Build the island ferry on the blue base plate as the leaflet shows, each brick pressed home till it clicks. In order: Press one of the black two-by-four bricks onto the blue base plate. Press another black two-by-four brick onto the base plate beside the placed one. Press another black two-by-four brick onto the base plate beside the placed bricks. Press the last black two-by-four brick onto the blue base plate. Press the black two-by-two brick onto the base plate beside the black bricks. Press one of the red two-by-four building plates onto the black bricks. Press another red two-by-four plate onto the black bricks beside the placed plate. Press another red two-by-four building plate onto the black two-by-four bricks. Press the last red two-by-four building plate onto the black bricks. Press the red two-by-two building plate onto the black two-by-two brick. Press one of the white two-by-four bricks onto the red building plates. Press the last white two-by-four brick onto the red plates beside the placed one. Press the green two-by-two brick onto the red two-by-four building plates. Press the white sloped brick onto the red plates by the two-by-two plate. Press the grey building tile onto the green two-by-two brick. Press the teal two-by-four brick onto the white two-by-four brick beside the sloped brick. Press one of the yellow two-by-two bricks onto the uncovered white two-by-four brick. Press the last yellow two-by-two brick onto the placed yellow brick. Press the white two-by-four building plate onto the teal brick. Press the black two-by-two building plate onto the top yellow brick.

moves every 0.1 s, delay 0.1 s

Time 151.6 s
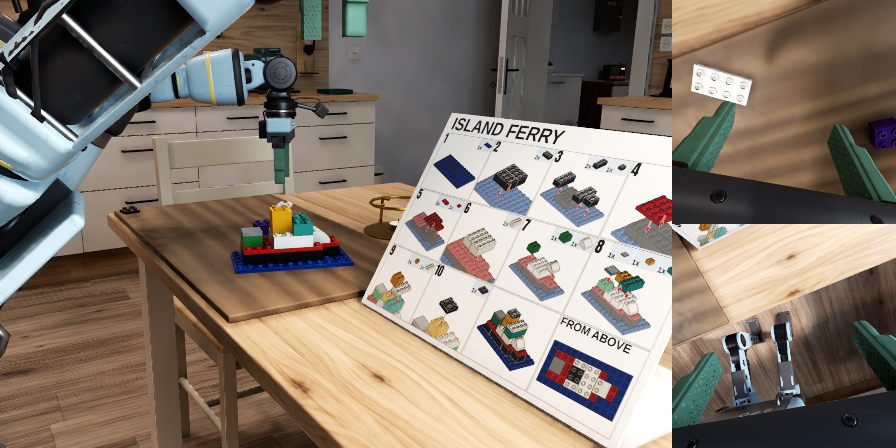C514 R500494415501600501536500407110e493476347 L470564594500600499496499400078e396515571

L499520539501505499500e512504498
L501519523501503499500
L502518508501502500500
L502512501
L501504500
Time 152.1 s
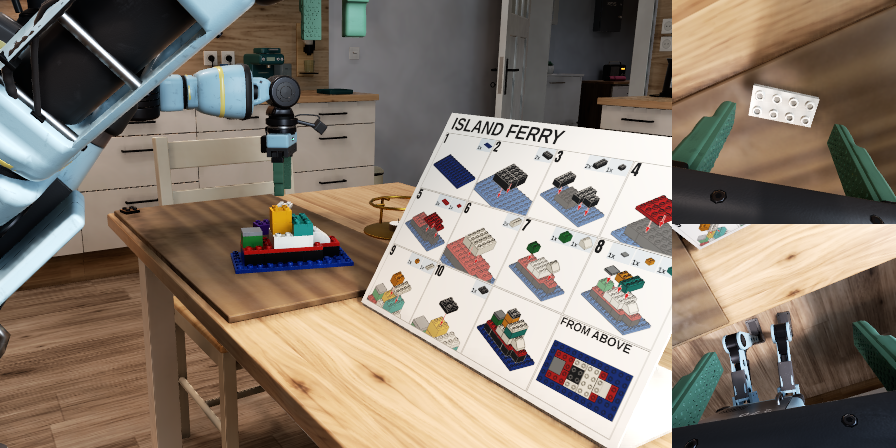C514 R500494415500600501536500407110e493476347 L469573606500600499490499400078e400517571

hold
hold
hold
L500510500
L499520500
L499520500
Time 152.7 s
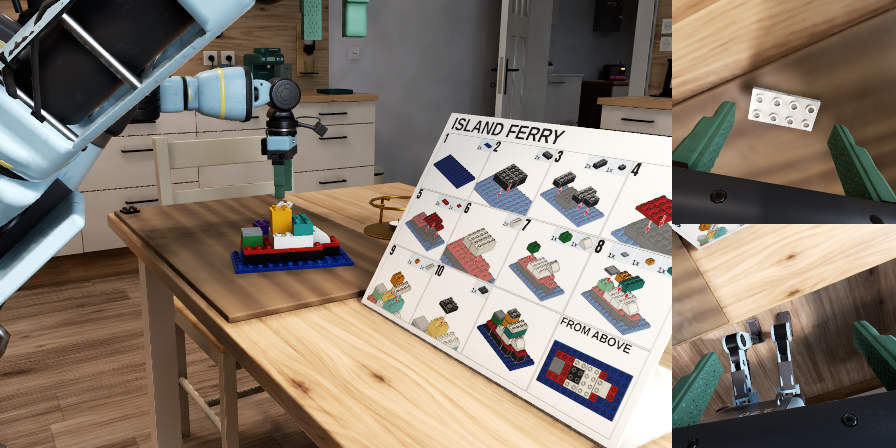C514 R500494415500600501536500407110e493476347 L469576605500600500490500400078e400519571

L500513500
L501506500501500499500
hold
hold
L500500500
